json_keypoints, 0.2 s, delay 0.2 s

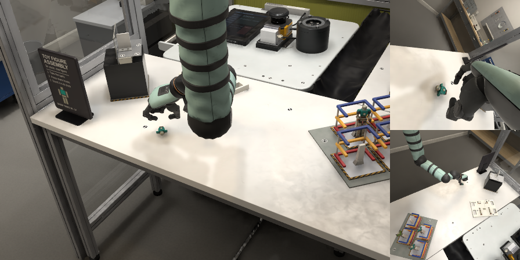R 228 330 53, 27 22 -94, -47 88 7, 19, tips 15 23 109, 23 70 110, 5 44 74, -11 40 66, -27 38 59. Base. Camera -643 -450 847, 64 49 -59, 55 -83 -8
{"arm": {"points": [196.0, 304.0, 166.0, 237.1, 312.9, 52.0, 218.9, 347.3, 54.8], "thumb": [15.3, 22.7, 108.6], "index": [23.0, 69.8, 109.7], "middle": [5.0, 43.6, 73.8], "ring": [-11.3, 40.2, 66.0], "little": [-27.2, 38.1, 59.1]}, "base": [0.0, 0.0, 0.000]}

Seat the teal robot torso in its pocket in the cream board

{"arm": {"points": [194.6, 305.5, 164.8, 235.5, 315.1, 50.6, 216.2, 349.6, 53.5], "thumb": [16.0, 22.1, 108.7], "index": [23.4, 69.9, 109.7], "middle": [5.0, 43.4, 73.8], "ring": [-11.5, 40.2, 66.1], "little": [-27.3, 38.0, 58.5]}, "base": [0.0, 0.2, 0.000]}
